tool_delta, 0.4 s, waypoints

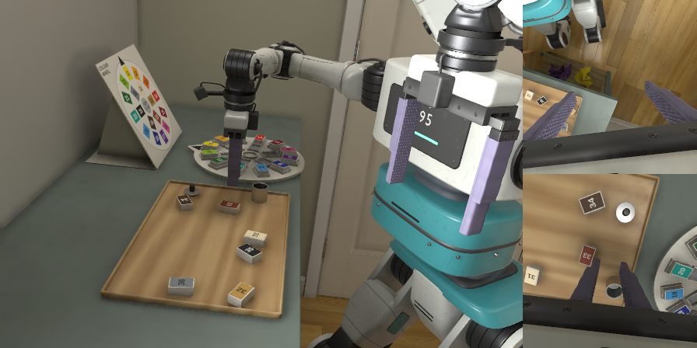R -23 480 1030, 0 100 0, 5 0 100, 37. L 237 266 554, 0 100 0, 41 0 -91, 128. Base. Camera 551, 3 41 91, 100 -8 0

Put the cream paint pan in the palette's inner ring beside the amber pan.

R444349502500500526500 L500500500 B500500500
